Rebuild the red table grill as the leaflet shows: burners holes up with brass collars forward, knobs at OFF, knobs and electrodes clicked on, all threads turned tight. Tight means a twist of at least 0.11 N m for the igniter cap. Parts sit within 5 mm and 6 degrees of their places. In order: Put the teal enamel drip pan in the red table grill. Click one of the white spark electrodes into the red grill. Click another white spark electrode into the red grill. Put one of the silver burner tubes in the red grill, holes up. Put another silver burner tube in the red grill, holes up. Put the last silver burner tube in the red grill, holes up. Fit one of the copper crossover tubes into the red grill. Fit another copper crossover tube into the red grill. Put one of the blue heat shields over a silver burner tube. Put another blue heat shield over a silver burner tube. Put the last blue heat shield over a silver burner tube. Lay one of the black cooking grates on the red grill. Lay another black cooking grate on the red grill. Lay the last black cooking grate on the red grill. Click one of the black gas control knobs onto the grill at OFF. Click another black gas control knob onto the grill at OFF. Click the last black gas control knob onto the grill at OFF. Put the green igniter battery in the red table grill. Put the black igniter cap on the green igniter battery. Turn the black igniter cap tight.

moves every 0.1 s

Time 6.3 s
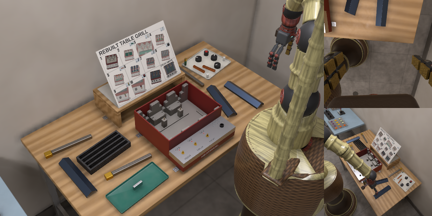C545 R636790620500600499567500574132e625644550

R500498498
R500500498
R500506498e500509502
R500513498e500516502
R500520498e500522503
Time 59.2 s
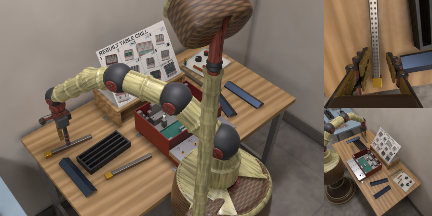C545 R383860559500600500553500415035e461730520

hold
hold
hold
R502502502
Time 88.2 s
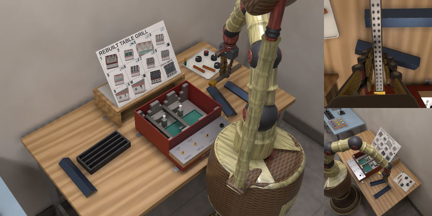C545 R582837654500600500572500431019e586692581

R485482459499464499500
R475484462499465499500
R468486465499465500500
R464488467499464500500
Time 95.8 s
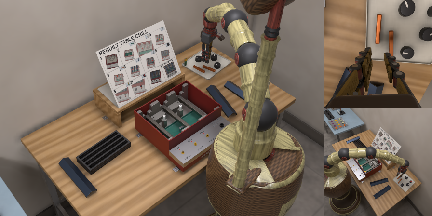C545 R563849704500600498558501581026e575730610

R517523527502498500500
R510517516
R505511507
R501504501
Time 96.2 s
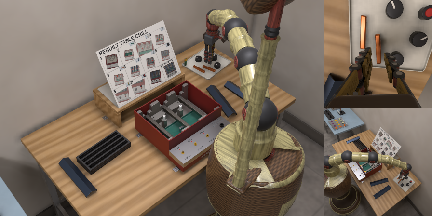C545 R567856711500600499557501582026e578744615

hold
hold
hold
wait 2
R499497498
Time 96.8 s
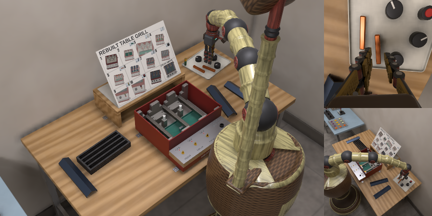C545 R567856711500600499557500582026e578744615

R499497497
hold
hold
hold
R501503498
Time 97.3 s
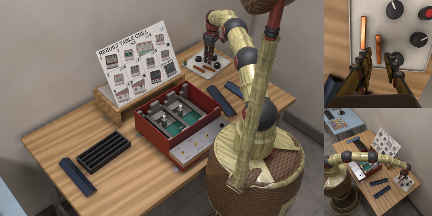C545 R566856711500600500557500582026e578744615

R502509498
R502517498500499500500
R501522499
R501522498
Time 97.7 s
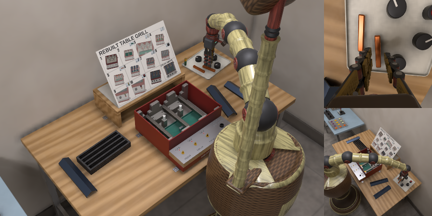C545 R567863711500600499556500583026e578749616

R501518498
R500510498
R500505498
R500501498
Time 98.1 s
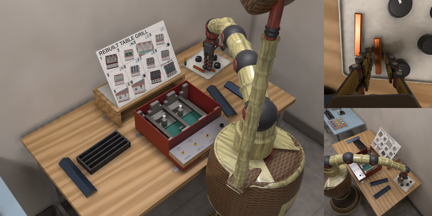C545 R567870711500600499556500583026e578754617

hold
hold
R500497498500500500480
hold
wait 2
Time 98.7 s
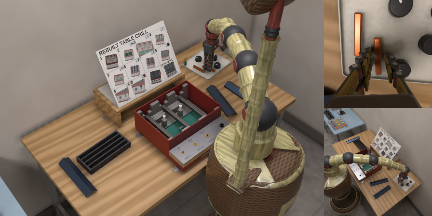C545 R567870711500600499556500583026e578754617

hold
hold
hold
hold
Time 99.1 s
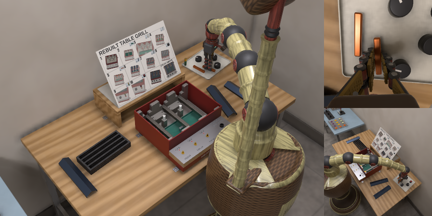C545 R567870711500600499556500583014e578754617

hold
hold
hold
hold
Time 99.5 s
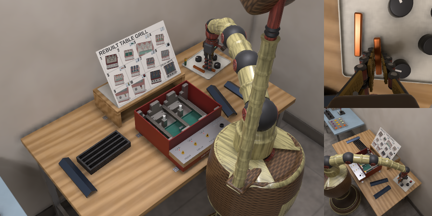C545 R567870711500600499556500583013e578754617

hold
hold
hold
R500497498
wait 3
R500490498
R499481496500499500500
R494470486501495500500
